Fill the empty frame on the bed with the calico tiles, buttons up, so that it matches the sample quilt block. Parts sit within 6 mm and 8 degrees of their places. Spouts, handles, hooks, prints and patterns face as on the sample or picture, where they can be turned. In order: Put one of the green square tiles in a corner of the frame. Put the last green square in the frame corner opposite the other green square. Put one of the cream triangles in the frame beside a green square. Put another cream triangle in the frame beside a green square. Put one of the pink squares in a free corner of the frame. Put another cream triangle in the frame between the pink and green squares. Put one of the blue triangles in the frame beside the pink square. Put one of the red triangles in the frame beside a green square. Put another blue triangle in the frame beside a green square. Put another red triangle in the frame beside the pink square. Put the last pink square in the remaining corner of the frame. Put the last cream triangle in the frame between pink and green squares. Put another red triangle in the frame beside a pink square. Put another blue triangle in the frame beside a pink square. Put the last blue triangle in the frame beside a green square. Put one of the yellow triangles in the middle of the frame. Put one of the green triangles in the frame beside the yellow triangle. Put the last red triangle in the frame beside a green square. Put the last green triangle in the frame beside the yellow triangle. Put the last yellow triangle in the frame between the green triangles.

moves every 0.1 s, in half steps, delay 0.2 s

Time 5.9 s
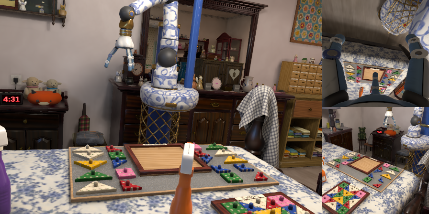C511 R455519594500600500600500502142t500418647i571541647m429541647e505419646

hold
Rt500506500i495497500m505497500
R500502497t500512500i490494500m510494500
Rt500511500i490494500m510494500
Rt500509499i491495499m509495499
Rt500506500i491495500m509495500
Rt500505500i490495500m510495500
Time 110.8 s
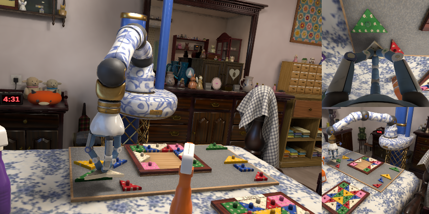C511 R472574425500600496599500483006t500488646i509505646m490505646e476482504

R589500577503502500500
R591500575i492495496
R592500577
R589500577503500500500
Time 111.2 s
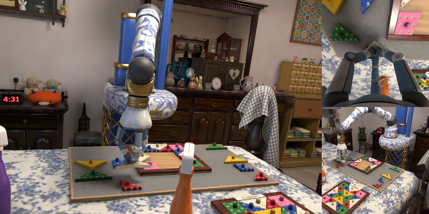C511 R490573441500600496599500483006t500488646i508505646m490505646e487465511

R588500576
R577504564503502500500
R563512552
R545520537
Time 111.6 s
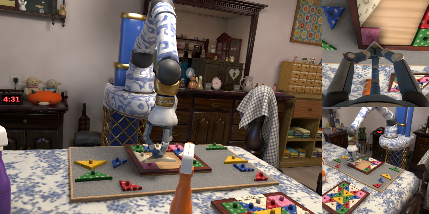C511 R509573457499600497598500483006t500488646i509505646m491505646e498456519

R529524524501500498500
R514518512
R504510501
R500504500
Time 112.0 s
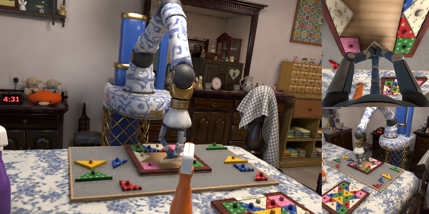C511 R519576465499600498598500481006t500488646i509505646m491505646e504455522

hold
R500502500
hold
hold
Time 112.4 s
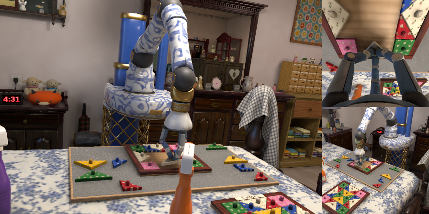C511 R520578466500600498598500482006t500488646i509505646m491505646e504456521

hold
hold
R500502500500502500500
R499506502500508500500
R500510503500508500500
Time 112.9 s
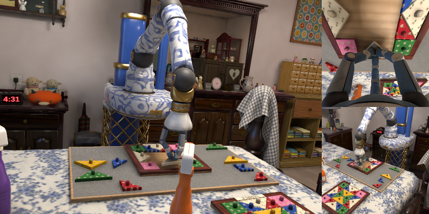C511 R520578466500600498598500481006t500488646i509505646m491505646e504456521

R502512501
R500510500
R498510499
R500510500
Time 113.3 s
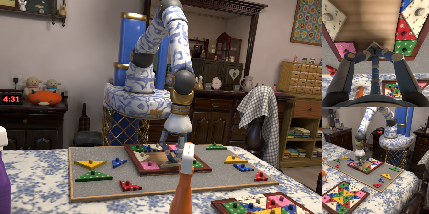C511 R520580466500600498597500478006t500488646i509505646m491505646e505458520

R501508498
R503504497
R501502496
hold
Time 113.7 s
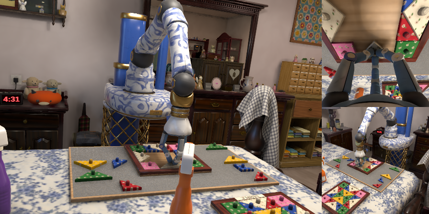C511 R520582466500600498597500478006t500488646i509505646m491505646e505459520

hold
hold
Rt500503498i495497497m505497497
Rt500501500i499499500m501500500
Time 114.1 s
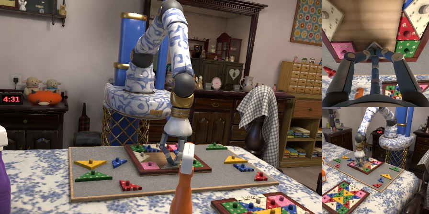C511 R520582465500600498597500478006t500488646i509505646m491505646e505459519

Rt500499500i501500500m499500500
Rt500499500i501501500m499501500
Rt500498500i502501500m498501500
Rt500498500i502502500m498501500
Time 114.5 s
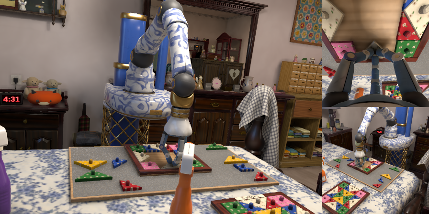C511 R520582465500600498597500478008t500486646i510505647m489506646e505459519

Rt500493500i508505500m493504500
Rt500489500i511507500m490506500
Ri510506500m491506500
hold
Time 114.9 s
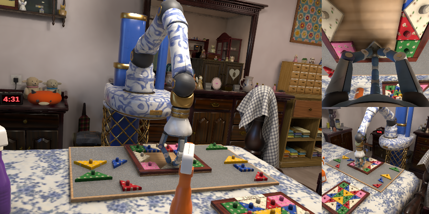C511 R520582465500600498597500478018t500482646i514508646m485508646e505459519

hold
hold
R500496500
R500484500m499500500
R498472499500502500500
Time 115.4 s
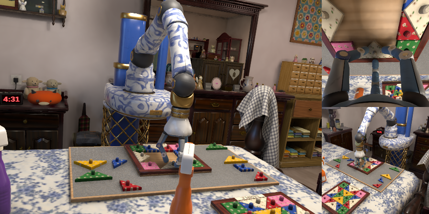C511 R520582465500600498597500478035t500474646i522513646m478513646e505459519

R494464495500504500500
R484466482501510498500
R466476459501520498500
R447488438503532500500
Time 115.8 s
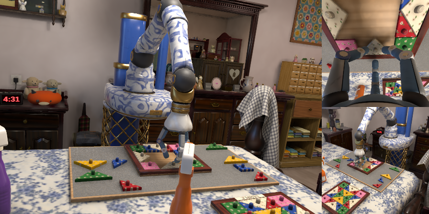C511 R520577465500600498597500476036t500474646i522513646m477513646e504456521

R427496416503544500500
R416500401500552500500e473560454
R411502397500556500500e472574453
R419502404500552500500
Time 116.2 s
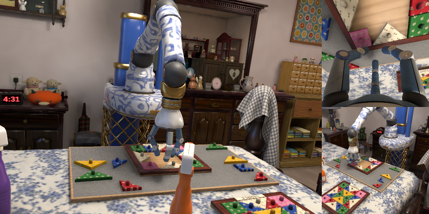C511 R510574452500600500590500456036t500474646i522513646m477513646e499461516

R428506417498544499500
R444510433498534499500
R462516455497524500500
R477518471497514500500
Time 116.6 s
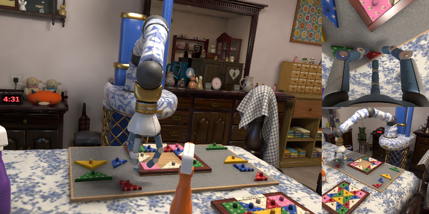C511 R492575432500600501567501426036t500474646i522513646m477513646e492478506

R490512487
R497508495500502500500
hold
hold
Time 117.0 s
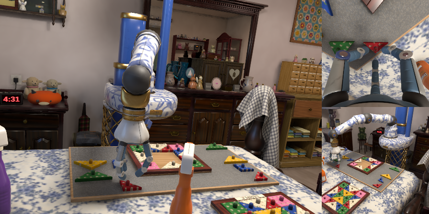C511 R487578426500600500558500418036t500474646i522513646m477513646e488490503

hold
hold
hold
hold
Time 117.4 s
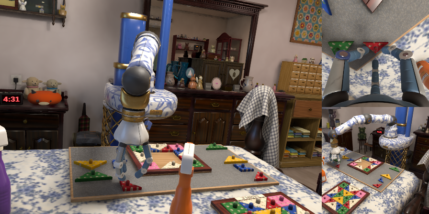C511 R487578425500600500557500418036t500474646i522513646m477513646e487491503

hold
R502520501t500504500i496498500m503498500
R502536504t500509500i492495500m508496500
R503530503t500511500i490494500m510495500
R502514501t500511500i490494500m510494500
Rt500502499i496498498m503498498
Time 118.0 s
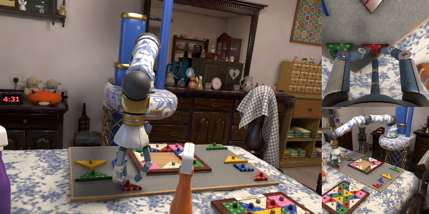C511 R487582426500600501557500418029t500478646i519511647m480511646e488493502

Rt500505498i493496497m507496497
Rt500502500i498499500m503499500
R500496500t500502500i497498500m503499500
R500488500t500503499i496498498m504498498
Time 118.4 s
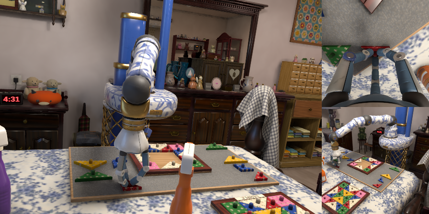C511 R487584426500600501557500418010t500486645i511506645m488507645e488494502

R502478501
R502468504500504500500t500504499i495497498m505497498
R505462509500510500500
R511460522500524500500t500503499m504498498
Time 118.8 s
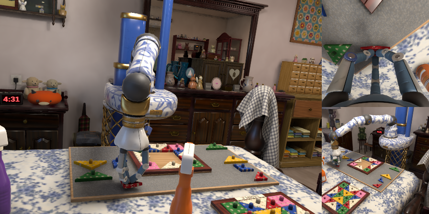C511 R487582426500600500557500418005t500489645i508505645m491505645e488492503

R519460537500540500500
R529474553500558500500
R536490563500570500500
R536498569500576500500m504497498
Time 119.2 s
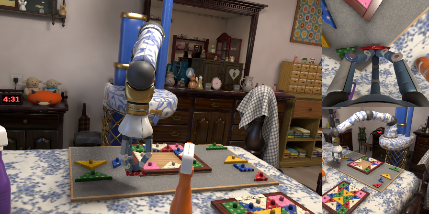C511 R490574430500600500543500410004t500490646i508504646m491505645e491480506

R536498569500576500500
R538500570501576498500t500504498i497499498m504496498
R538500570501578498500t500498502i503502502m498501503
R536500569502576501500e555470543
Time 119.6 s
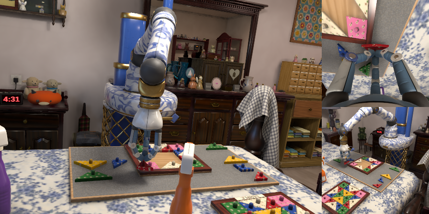C511 R497573444500600499491499400001t500491645i506503645m493504644e501466513

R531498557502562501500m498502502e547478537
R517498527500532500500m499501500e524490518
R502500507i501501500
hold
